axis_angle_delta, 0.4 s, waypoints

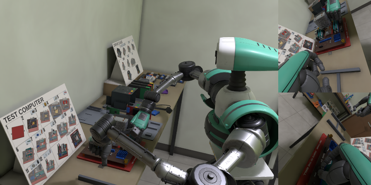R 410 -135 875, 19 -2 -98, 26 96 4, 1, tips 16 35 124, 16 57 125, 7 45 63, -11 43 56, -22 42 50. L 526 195 966, 0 0 -100, -18 98 0, 8, tips 17 -31 106, 18 -64 108, 6 -44 74, -10 -40 66, -22 -39 60. Base. Camera 434 1057 1565, -1 -94 -35, -99 -3 10

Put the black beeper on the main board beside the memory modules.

right position: 0.0 0.0 -0.3; gripper: 0.0; thumb: 0.0 0.9 -0.2; index: 0.1 -0.9 -0.3; middle: 0.0 0.0 0.0; ring: 0.0 0.0 0.0; little: 0.0 0.0 0.0
left position: 0.0 0.0 0.0; thumb: -0.1 0.0 0.0; index: 0.0 0.0 0.0; middle: 0.0 0.0 0.0; ring: 0.0 0.0 0.0; little: 0.0 0.0 0.0
base: 0.0 0.0 0.0
